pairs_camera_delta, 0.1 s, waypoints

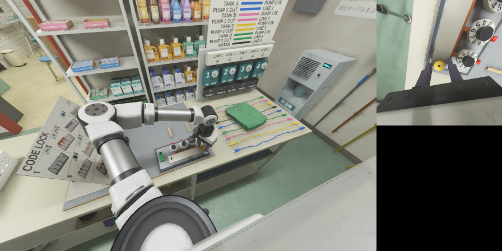R 78 113 666, 0 68 73, -78 -46 43, 38. Base. Camera 630, 0 -68 -73

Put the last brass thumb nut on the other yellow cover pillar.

position x=-9 y=-10 z=-16 rotation rx=+0.0 ry=-0.1 rz=-0.2 | base forward=+0 left=+0 turn_left=+0.0
